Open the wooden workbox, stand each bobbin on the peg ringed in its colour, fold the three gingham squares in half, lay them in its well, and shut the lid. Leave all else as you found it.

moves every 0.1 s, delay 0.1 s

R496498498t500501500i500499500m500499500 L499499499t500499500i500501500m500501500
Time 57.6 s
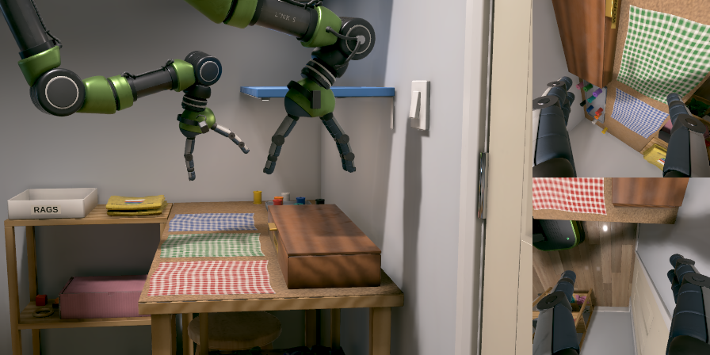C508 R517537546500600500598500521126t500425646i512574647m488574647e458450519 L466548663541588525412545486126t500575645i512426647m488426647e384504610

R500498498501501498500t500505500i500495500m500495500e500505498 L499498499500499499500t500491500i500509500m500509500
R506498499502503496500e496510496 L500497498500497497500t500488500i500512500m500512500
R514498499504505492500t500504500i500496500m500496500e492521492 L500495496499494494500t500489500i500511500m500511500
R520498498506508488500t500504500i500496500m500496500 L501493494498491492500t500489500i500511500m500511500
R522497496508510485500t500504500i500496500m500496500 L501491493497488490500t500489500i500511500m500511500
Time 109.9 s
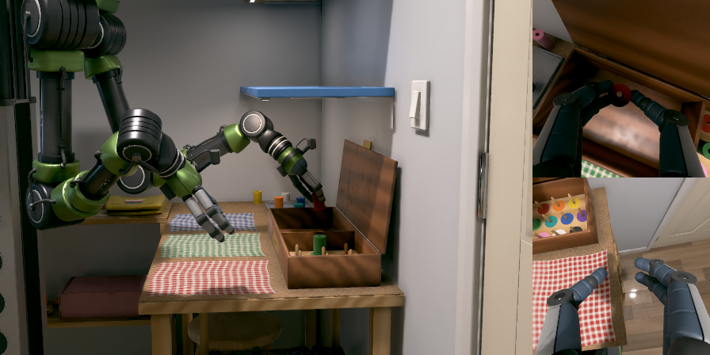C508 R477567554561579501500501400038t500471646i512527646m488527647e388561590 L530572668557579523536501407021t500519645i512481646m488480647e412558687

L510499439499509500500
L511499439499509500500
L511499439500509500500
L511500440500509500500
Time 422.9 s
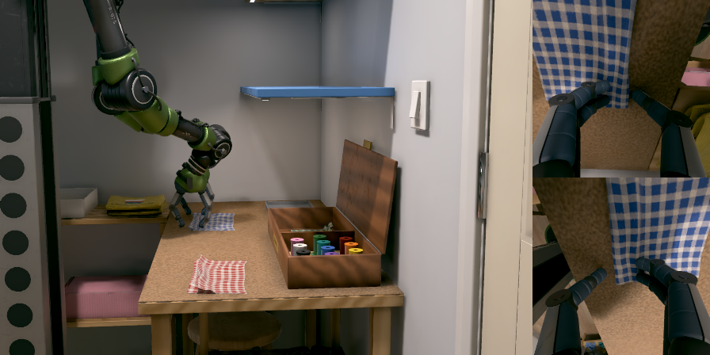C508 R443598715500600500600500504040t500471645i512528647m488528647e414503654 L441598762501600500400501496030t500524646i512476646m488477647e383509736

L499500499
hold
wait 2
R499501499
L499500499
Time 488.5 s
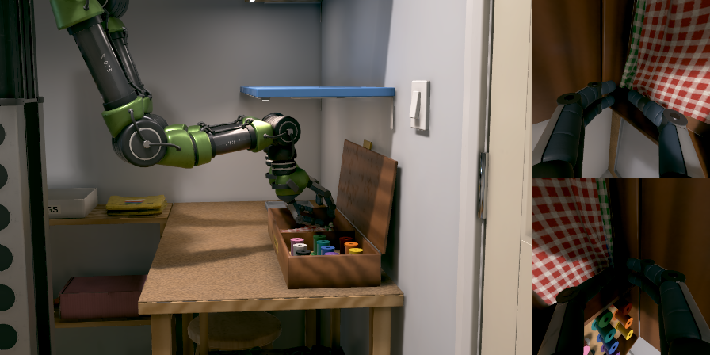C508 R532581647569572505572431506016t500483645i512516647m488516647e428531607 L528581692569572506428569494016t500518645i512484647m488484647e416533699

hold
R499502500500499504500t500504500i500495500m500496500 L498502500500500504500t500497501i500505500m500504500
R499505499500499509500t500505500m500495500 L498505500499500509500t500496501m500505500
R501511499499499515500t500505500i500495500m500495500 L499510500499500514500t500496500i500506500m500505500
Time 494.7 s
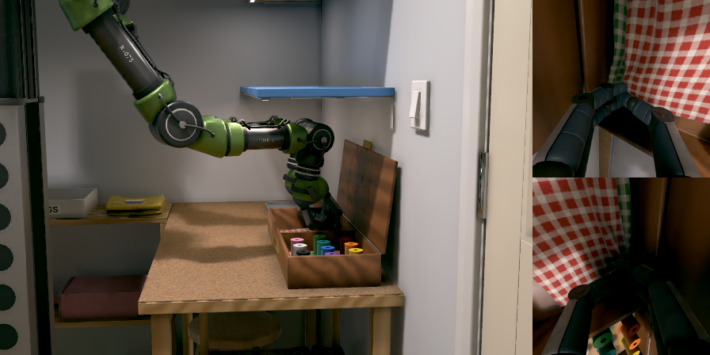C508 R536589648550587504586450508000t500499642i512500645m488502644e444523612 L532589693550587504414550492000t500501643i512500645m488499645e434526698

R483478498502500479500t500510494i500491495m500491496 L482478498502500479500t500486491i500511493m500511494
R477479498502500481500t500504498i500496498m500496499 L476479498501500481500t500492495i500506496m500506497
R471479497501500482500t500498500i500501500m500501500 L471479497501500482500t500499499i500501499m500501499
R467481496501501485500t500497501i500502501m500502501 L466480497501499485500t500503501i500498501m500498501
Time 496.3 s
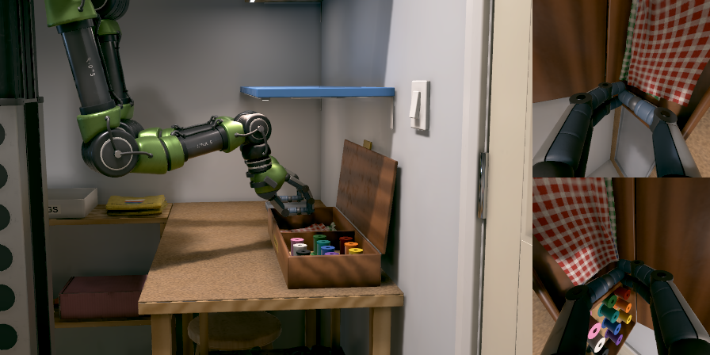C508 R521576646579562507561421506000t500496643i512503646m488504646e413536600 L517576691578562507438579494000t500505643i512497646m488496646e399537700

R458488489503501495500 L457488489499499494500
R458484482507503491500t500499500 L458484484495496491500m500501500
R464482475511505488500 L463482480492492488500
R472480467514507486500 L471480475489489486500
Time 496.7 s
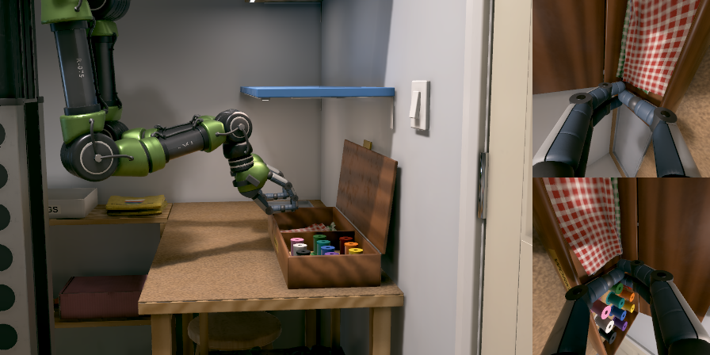C508 R510573643581558507558418503000t500496643i512503646m488504646e402537594 L506573689581558507443582493000t500505643i512497646m488496646e386537702

R479479461516508486500 L478480473487488485500
R486478460517509486500m500500501 L485480472485488485500
R491478461518509488500m500499500 L491482473484489486500
R497477464519508491500t500499501 L496483474483489488500
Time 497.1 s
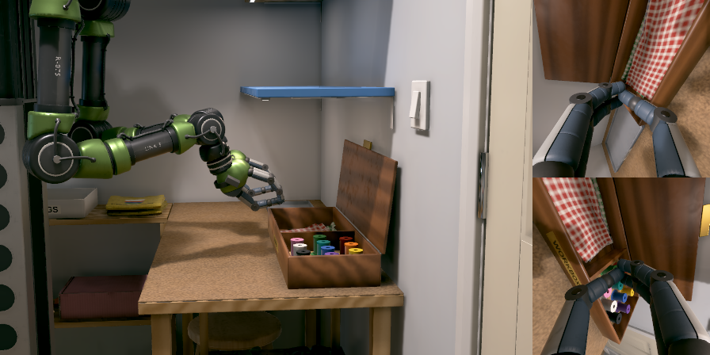C508 R503567633589545509545412485000t500495643i512503646m488504646e385536585 L498567681588546511457587476000t500505644i512497646m488497646e375537706

R502478467521507493500 L500485476481490490500
R506478469522507495500 L504486477480490491500
R509479470523507496500 L506487478480490491500
R511478470523507497500t500499500 L508487479480490491500
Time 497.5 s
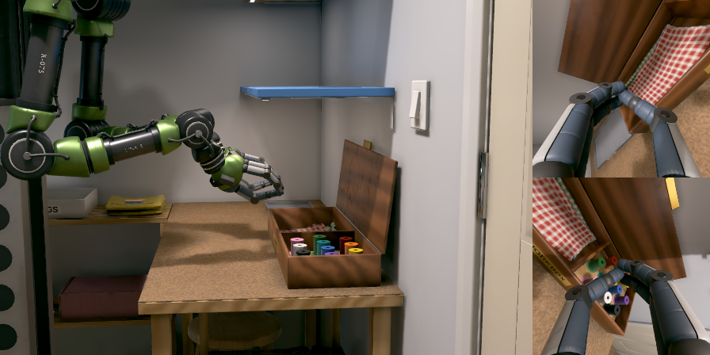C508 R503560622593535510536414463000t500495643i512503646m488504646e375534585 L498561673592538514472585455000t500505644i512497646m488497646e374536708

R513479471523507497500 L509488479480490492500
R515479472522507496500 L511488479480490492500
R517479472522507496500 L512489479479490492500
R519479473522507496500 L513489479479490492500
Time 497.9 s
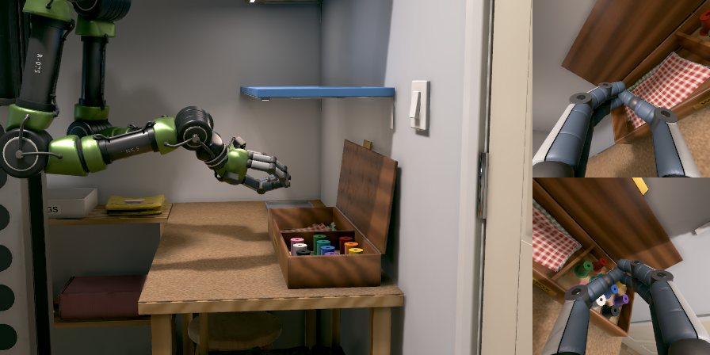C508 R507553612595529511529427438000t500495643i512503646m488504646e374534591 L502557666593532517487574434000t500505644i512497646m488497646e376537708

R520479473523506497500m500499500 L515489479480490492500
R521480474523506497500 L516489479480490491500
R523480474523506497500 L517489479480490491500
R524480475523507497500 L518488478480490491500
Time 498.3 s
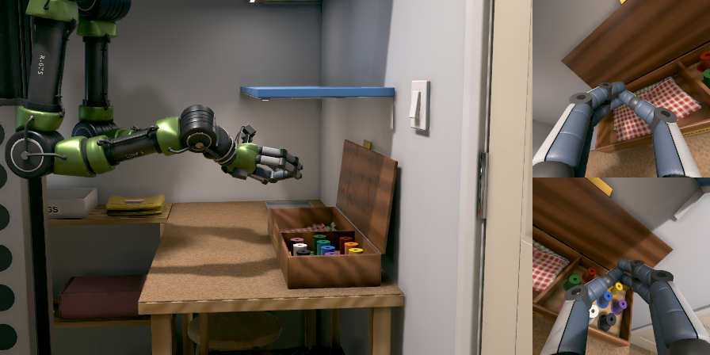C508 R514546604597524511523443421000t500495643i512503646m488503646e380536594 L506554660594528521501558419000t500505644i512497646m488497646e381537706

R526480476522507496500 L519488478480490492500
R527480477522506496500 L521487477480491491500
R531480477522505495500t500500501 L523487477480491491500
R537481478522504495500 L529486476480492489500
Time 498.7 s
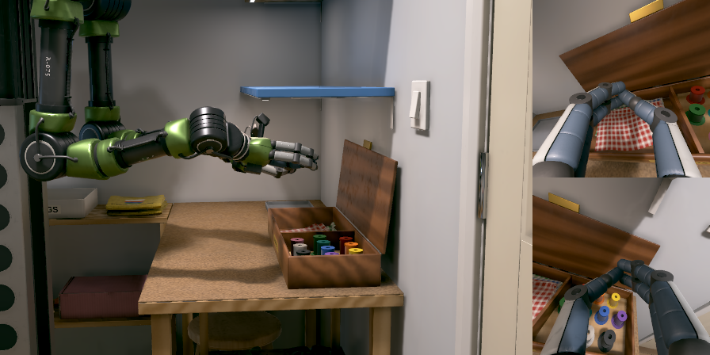C508 R521541598598519509516461409000t500495643i512503646m488503646e386537594 L512551654593525526514542410000t500505644i512497646m488497646e386537703

R544481480521503494500t500501500 L536486475480493488500
R552482481521502493500 L544485475481493487500
R556482482520502493500i500499500 L549485476481493488500
R552485485518502494500 L545487479484494489500
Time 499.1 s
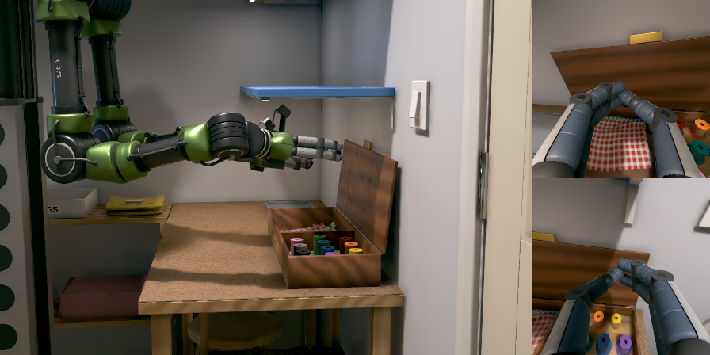C508 R536535590599510509511485402000t500495644i512504646m488503646e403537590 L525546646594518530527517405000t500505644i512497646m488497646e399537694

R542487488514502496500 L537489483487496491500
R527491493509501497500 L523493489491498494500
L511495495495499497500
L503498499
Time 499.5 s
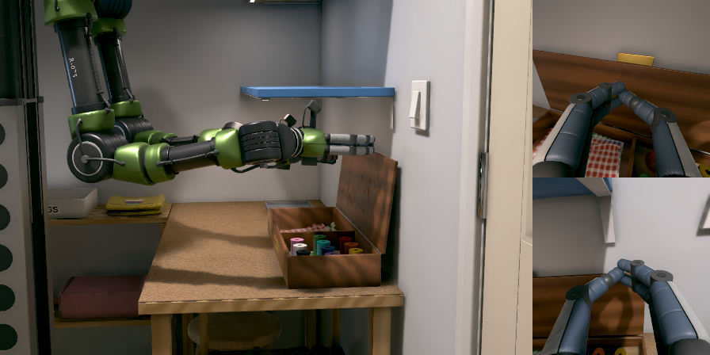C508 R549531587600504509509498400000t500495644i512503646m488503646e412536588 L536543641594514532532502405000t500505644i512497646m488497646e406535689

hold
hold
hold
hold
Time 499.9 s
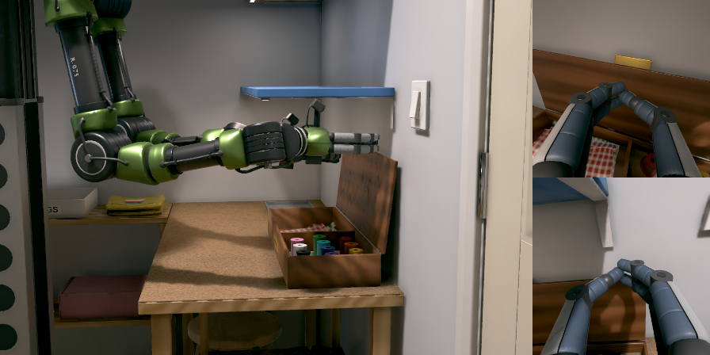C508 R550531586600503509509500400000t500495644i512503646m488503646e413536587 L537542640594513532532500405000t500505644i512497646m488497646e407534688

hold
R498499502
L498499502
Rt500501500
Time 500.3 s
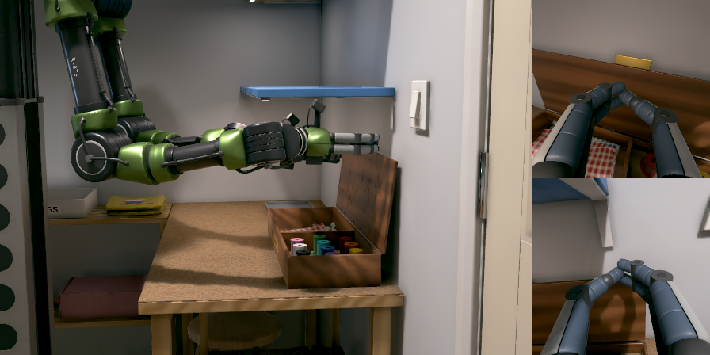C508 R550531587600503509509500400000t500495644i512503646m488503646e413536587 L537543640594514532532500405000t500505644i512497646m488497646e407534688

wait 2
R499499501
Ri500499499
hold
R502499501
R509499502
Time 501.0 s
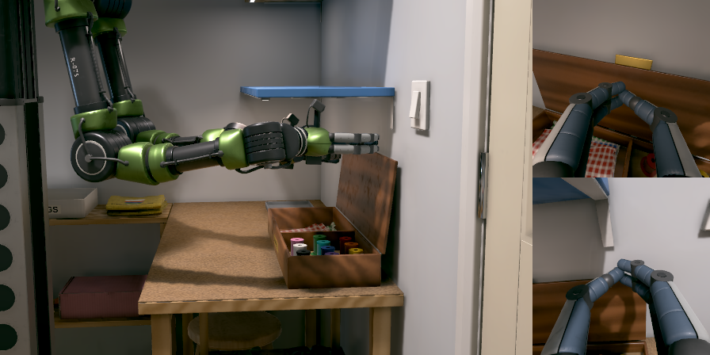C508 R550531587600503509509500400000t500495644i512503646m488504646e413536587 L537543640594514532532500405000t500505644i512497646m488497646e407534688

R515499503
R519499503
R519500503i500498500
R516502502
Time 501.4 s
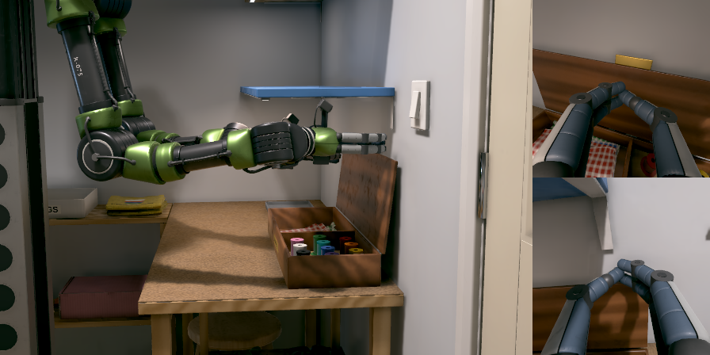C508 R555531587600503509509500400000t500495644i512503646m488504646e417536587 L537543640594514532532500405000t500505644i512497646m488497646e407534688

R511503502
R506504502
R502503501
hold
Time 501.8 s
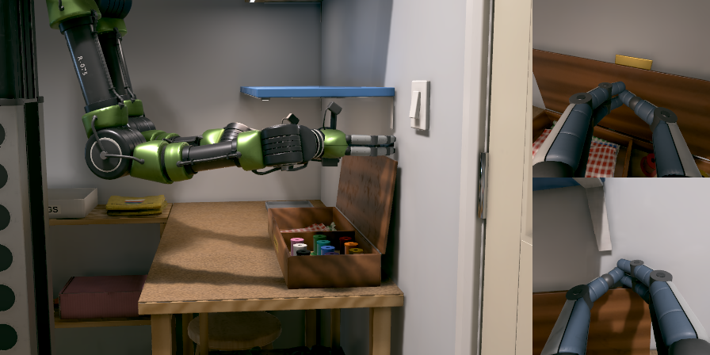C508 R559532588600503509509500400000t500495644i512503647m488504646e421535586 L537543640594514532532500405000t500505644i512497646m488497646e407534688

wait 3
R499499501
R499500501
R499501501
R499502501501500500500
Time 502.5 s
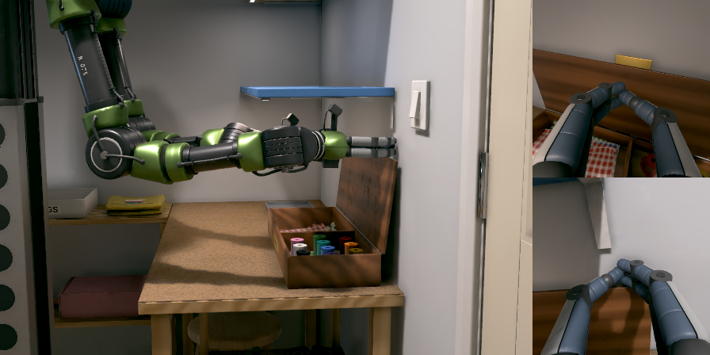C508 R559533588600503509509500400000t500495644i512503647m488504646e421534586 L537543640594514532532500405000t500505644i512497646m488497646e407534688

R499502501
R499503501
hold
R499503501
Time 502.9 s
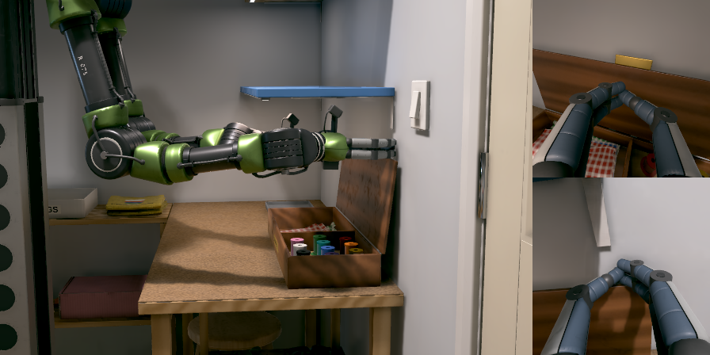C508 R559534588600503509509501400000t500495644i512503647m488504646e421534586 L537543640594514532532500405000t500505644i512497646m488497646e407534688

R499503501
hold
R498502501
hold
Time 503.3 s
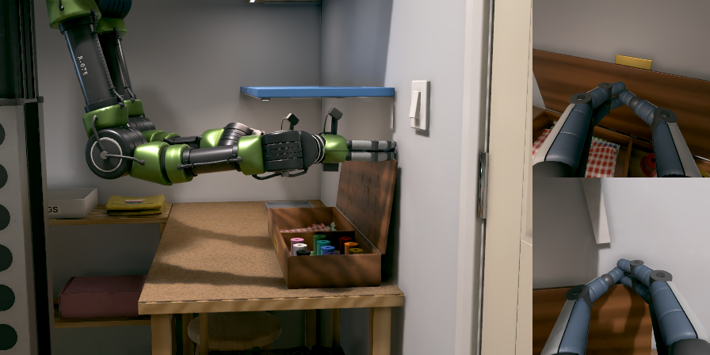C508 R559534588600503509509501400000t500495644i512503647m488504646e421534586 L536543640594514532532500405000t500505644i512497646m488497646e407534688

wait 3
R497501500
R495501500
R492501500
R490501500
R488501500
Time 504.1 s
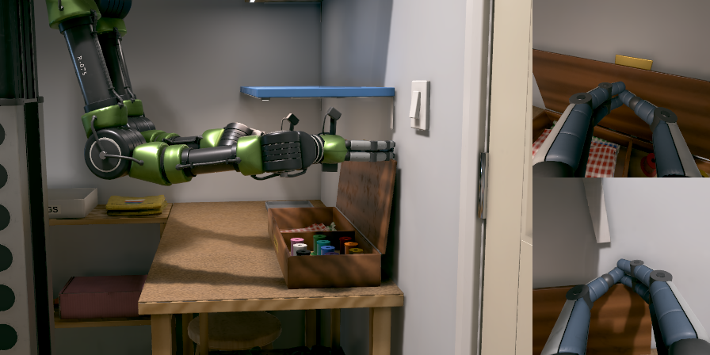C508 R558534588600503509509501400000t500495644i512503647m488504646e419535586 L537543641594514532532500405000t500505644i512497646m488497646e407534688

R487501500
R486501500
R486501500
R485502500
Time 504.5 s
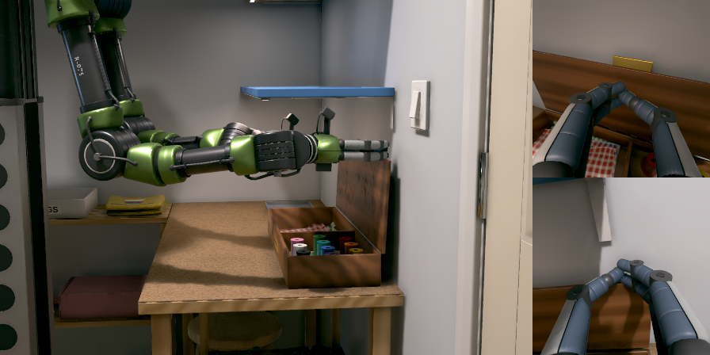C508 R555534587600503509509501400000t500495644i512503647m488504646e417535587 L536543641594514532532500405000t500505644i512497646m488497646e407534688

R485502500
R485502500
R486502499
R487502499
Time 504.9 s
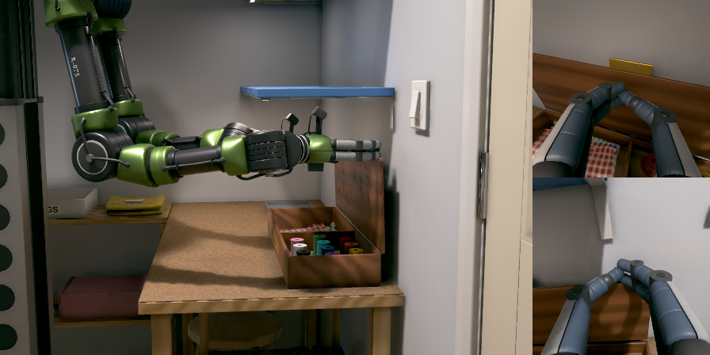C508 R551534587600503509509501400000t500495644i512503647m488504646e413536587 L536543641594514532532500405000t500505644i512497646m488497646e407534688

R488502499
R489502500
R490501500
R492501500
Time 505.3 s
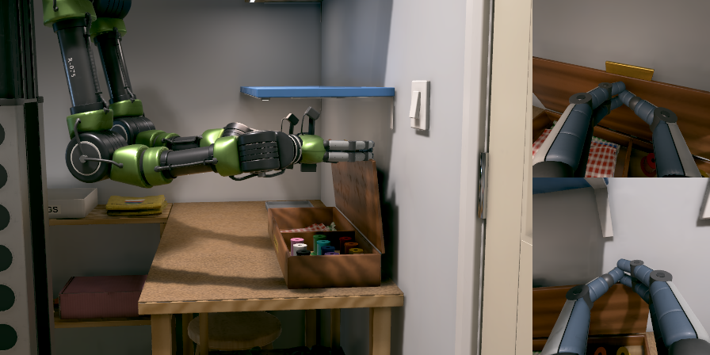C508 R547534587600503509509501400000t500495644i512503647m488503646e410537588 L537543641594514532532500405000t500505644i512497646m488497646e407534688

R494501500
R496501501
R497501501
Lt500499500
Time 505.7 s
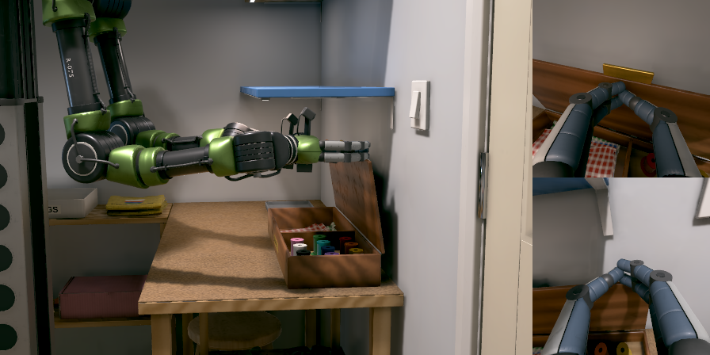C508 R545535586600503509509501400000t500495644i512503647m488503646e408537589 L537543641594514532532500405000t500505644i512497646m488497646e407534688

Lt500499500
Lt500500501
Lt500501500
Lt500501500
Lt500500499
R499498501 Lm500501499
R499494501
R499491501 Lt500500501
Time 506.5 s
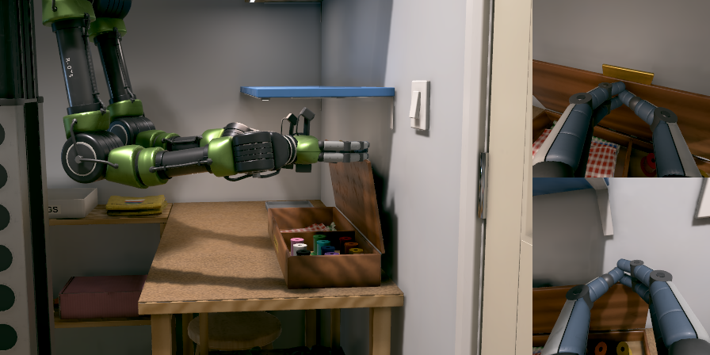C508 R545534586600503509509501400000t500495644i512503647m488503646e408537589 L537543640594514532532500405000t500505643i512497646m488497646e407534688

R498489501 Lm500501500
R495489500 L497499500
R492490500 L495499499
R487491500 L493500499500500501500
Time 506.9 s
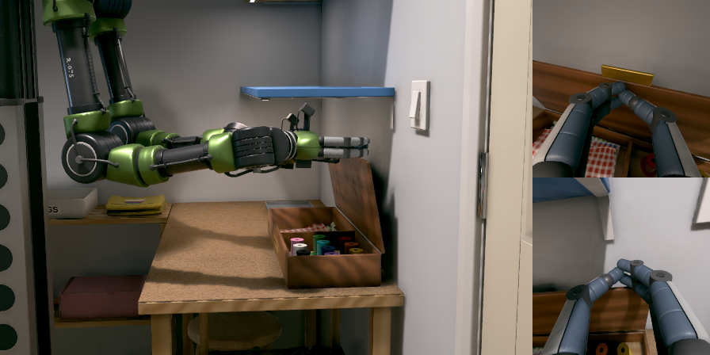C508 R545532586600503509509501400000t500495644i512503647m488504646e408537589 L537543640594514532532500405000t500505644i512497646m488496646e407534688

R484491499 L493500499
R481492499 L490501499
R480493498 L488501499501501502500
R480495498499500501500 L484502499
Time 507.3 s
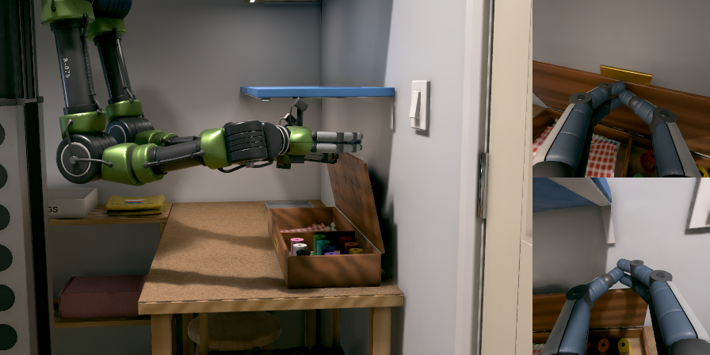C508 R540529586600503509509501400000t500495644i512503647m488504646e404537590 L534543640594514532532501405000t500505644i512497646m488497646e405535689

R480497499 L481504500501501503500
R480498499499500502500 L478506500501501503500
R479499498 L476507500501501504500
R479498498500500502500 L474509499501501504500
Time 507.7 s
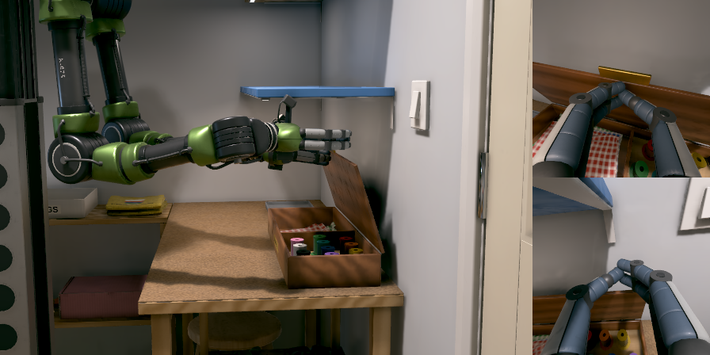C508 R534529585599505509509500400000t500495644i512503647m488504646e399537591 L529544639593517531531503405000t500505644i512497646m488497646e401536691

R479499498 L472510499501501504500
R479498498500500502500 L471513499501501504500
R479499497 L471514499501502504500
R479498497500500502500 L472517499502502505500
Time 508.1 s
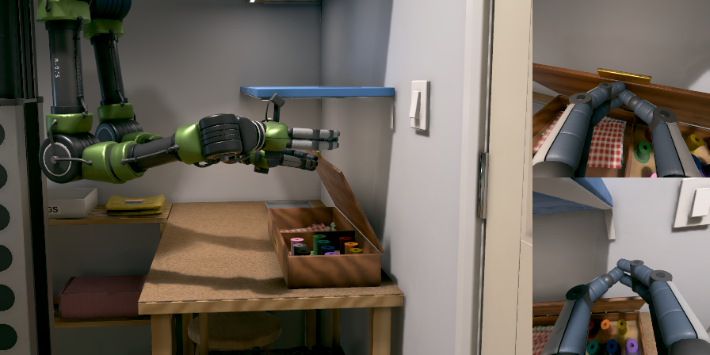C508 R528529584599507509509500400000t500495644i512503647m488504646e394537593 L520548639593521530530505405000t500505644i512497646m488497646e396537695

R480499497 L473517499502502505500
R479499497499500502500 L474519499502502505500
R479499497 L475520499502501504500
R479499497499500502500 L476521499501501504500i500501500
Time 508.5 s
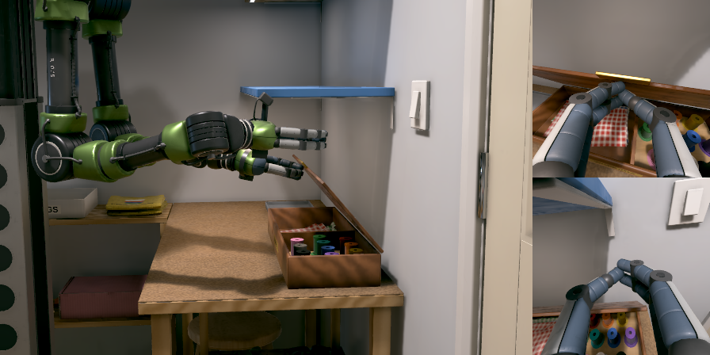C508 R522528583599509509509500400000t500495644i512503647m488504646e390537596 L512554638592525529527509404000t500505644i512496646m488497646e392537698

R479499497 L477522499501501504500
R479498496500500502500 L479522499501502504500
R479499496500500502500 L481522499501502504500
R479498496 L484521499501502504500
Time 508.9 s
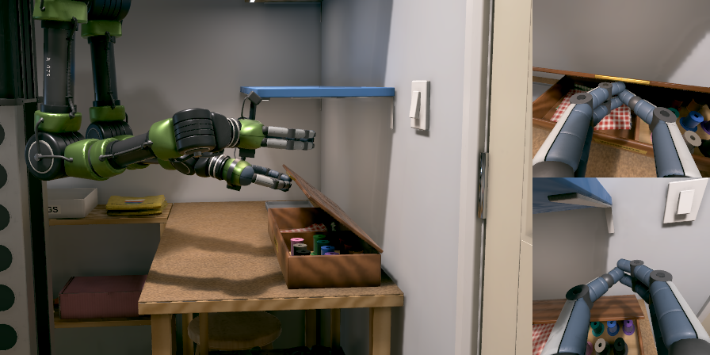C508 R516528582599511509509500400000t500495644i512503647m488504646e386536598 L506561638592529528526511404000t500505644i512497646m488497646e389537701

R479499496500500502500 L486519500501501504500
R478499496 L488518500501501503500
R479499496500500502500 L489516500501501503500
R481499496 L491513500501501502500
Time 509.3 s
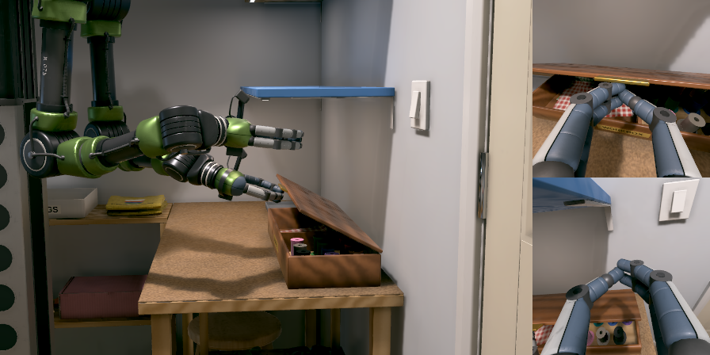C508 R509528580599513509509500400000t500495644i512503647m488504646e382536601 L502567637591532527524513404000t500505644i512497646m488497646e387537702

R485499497 L493510500
R490499498
R494499500 L497503500
hold
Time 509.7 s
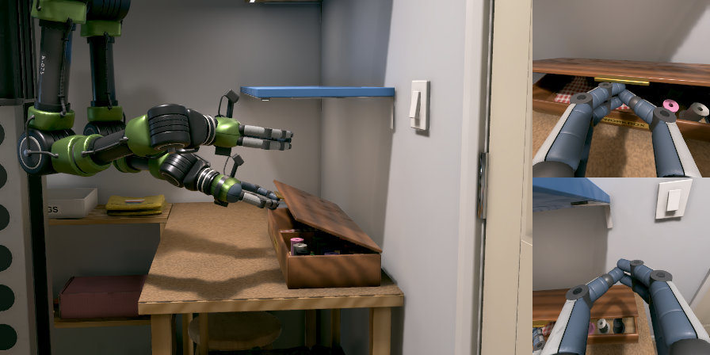C508 R505528579599514509509500400000t500495644i512503647m488504646e380535603 L500570637591533526523514404000t500505644i512497647m488497646e387537702

hold
hold
L498503500500501501500
L496506500500501502500
L494510501501501502500
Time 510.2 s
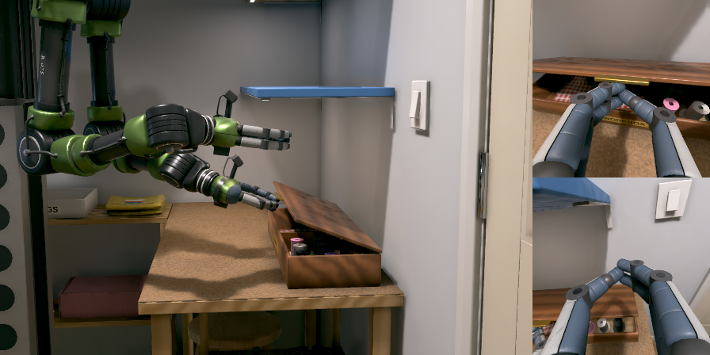C508 R505528579599514509509500400000t500495644i512503647m488504646e380535603 L499571637591534526523514404000t500505644i512497647m488497646e387537703

L493513501501501502500
L493516500501501502500
L493517500501501503500
L494517500501501503500
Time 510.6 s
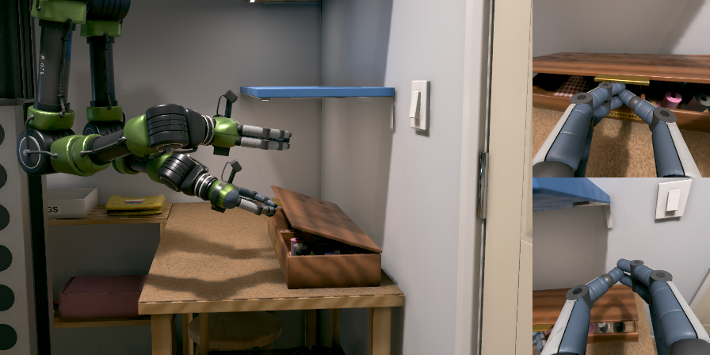C508 R505528579599514509509500400000t500495644i512503647m488504646e380535603 L498575637590535526521516404000t500505644i512497646m488497646e387537703

L494516500501501503500
L495515500
Rt500502500 L496514500501501502500
L497513500
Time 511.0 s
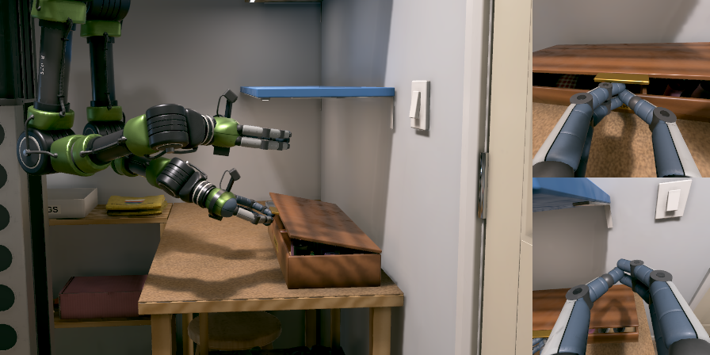C508 R505528579599514509509500400000t500495644i512503647m488504646e380535603 L496581637589538525520517404000t500505644i512497646m488497646e387537703

L498511500500501502500
Rt500501500 L498510501
L498508501500501501500
L498507501500501501500
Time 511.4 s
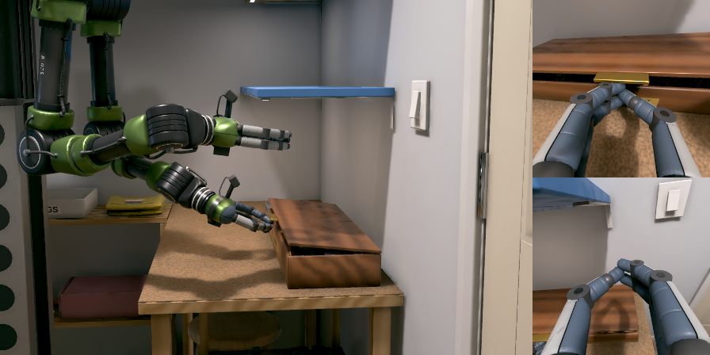C508 R505528579599514509509500400000t500496645i512503647m488504646e380535603 L496584637589539524519518403000t500505644i512497646m488497646e387537703

L499507500501501501500
Ri500499499 L499506500
L499505500
L499504500500500501500
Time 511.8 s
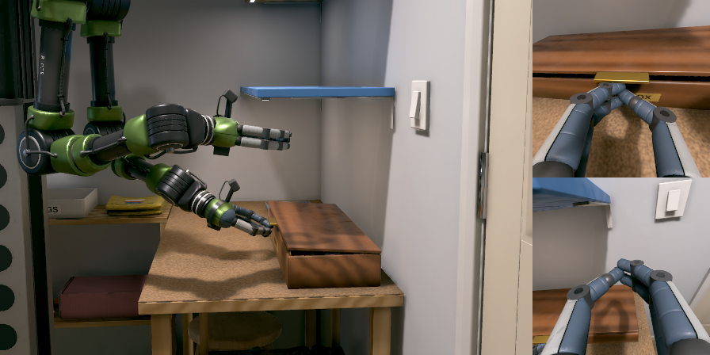C508 R505528579599514509509500400000t500496645i512503647m488504646e380535603 L496587637589540524518519403000t500505644i512497646m488497646e387537702

Ri500498499 L499504500
L500504500
L500504501
L500503501500501500500
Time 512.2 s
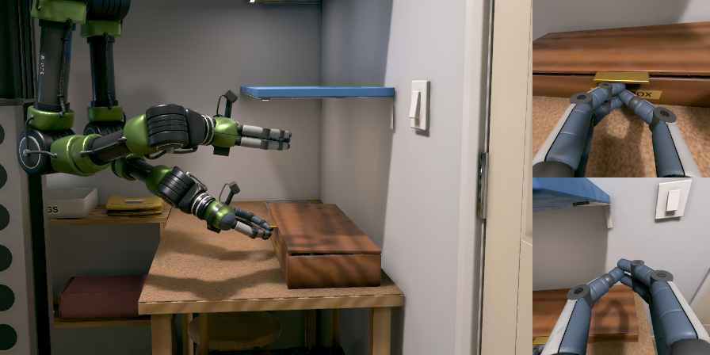C508 R505528579599514509509500400000t500496645i512504647m488504646e380535603 L495588637588541524518519403000t500505644i512497646m488497646e387537702

L500503501
L500503500
L500504500
L500504500
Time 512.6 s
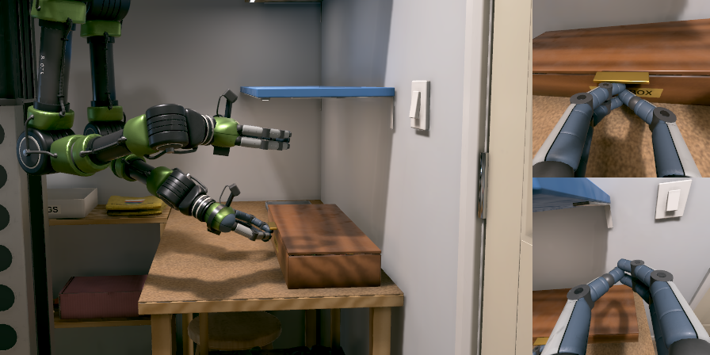C508 R505528579599514509509500400000t500496645i512504647m488504646e380535603 L496589637588541523517519403000t500505644i512497646m488497646e388537702

L500505500
L499506501
L499506501
hold
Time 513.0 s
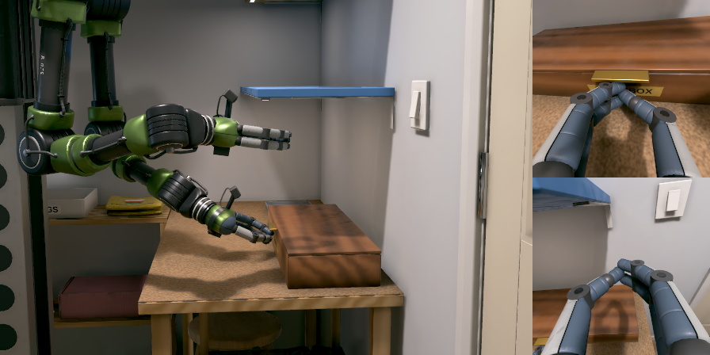C508 R505528579599514509509500400000t500496645i512504647m488504646e380535603 L496591637588541523517519403000t500505644i512497646m488497646e388537701

hold
hold
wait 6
L499500500
hold
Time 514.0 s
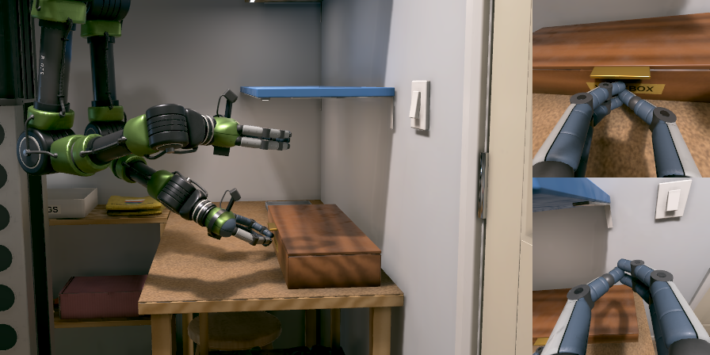C508 R505528579599514509509500400000t500496645i512504647m488504646e380535603 L496592637588541523517519403000t500505644i512497646m488497646e388537701

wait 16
R496500500499500502500i500499500m500499500 L494499500i500500499m500500499
R492501499499500503500t500490502i500509502m500510502 L488498500t500511502i500489502m500490502
R488503497499500506500t500475503i500529502m500529502 L480497499t500530503i500470503m500470503
R485504496499500507500t500464502i500541500m500534501 L475495498500500500500t500541501i500458501m500466502
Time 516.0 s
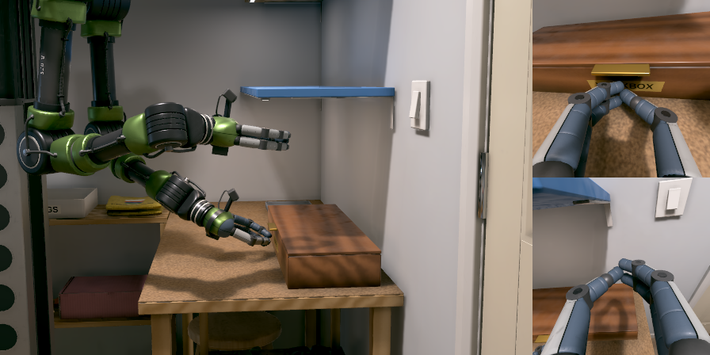C508 R504529579598516509509500400000t500491646i512508648m488509648e380535604 L494592637588541523517519403001t500510645i512492647m488492647e388537702

R484506495499500509500t500466499m500534499 L473492499500501501500m500466499
R484508494499500509500t500477498i500521498m500522498 L473490500501502502500t500519498i500479498
R485510493499500510500 L475484502501503503500i500491498m500488498
R485511493500500509500 L477479504501504504500
